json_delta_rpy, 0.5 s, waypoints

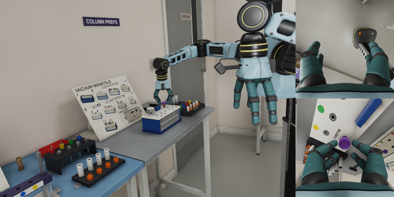R 508 -314 119, 0 -17 -99, 100 2 0, 32, tips 19 -24 131, 19 24 131, -19 24 131, -19 -24 131. L 291 418 265, 0 0 -100, 0 -100 0, 112, tips 19 66 131, 19 -66 131, -19 -66 131, -19 66 131. Base. Camera 510 972 451, 7 -97 -23, -99 -5 -9

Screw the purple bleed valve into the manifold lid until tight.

{"right": {"position": {"x": 5.5, "y": 0.9, "z": 0.0}, "rotation": {"roll": 0.0, "pitch": 0.1, "yaw": 19.8}, "thumb": {"thumb_x": 0.0, "thumb_y": -0.7, "thumb_z": 0.0}, "index": {"index_x": 0.0, "index_y": 0.4, "index_z": 0.0}, "middle": {"middle_x": 0.0, "middle_y": -0.5, "middle_z": -0.7}, "ring": {"ring_x": 0.0, "ring_y": 0.2, "ring_z": -0.8}}, "left": {"position": {"x": 0.3, "y": 0.0, "z": 0.1}, "rotation": {"roll": 0.0, "pitch": -0.1, "yaw": 0.0}}, "base": {"forward": 0.2, "left": -0.2, "turn_left": 0.0}}
